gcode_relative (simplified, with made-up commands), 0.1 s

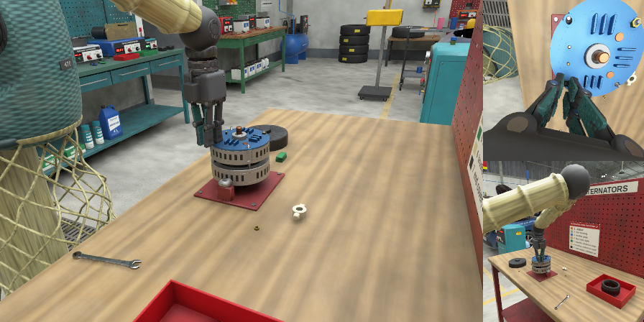R 653 -238 150, 1 0 -100, 81 -58 1, 10. Camera 803 -954 424, -10 90 -42, 100 9 -4

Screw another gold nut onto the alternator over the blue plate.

G91 G1 X-1.4 Y1.3 Z-0.1 A-0.1 B-0.1 C-10.6 S6.4
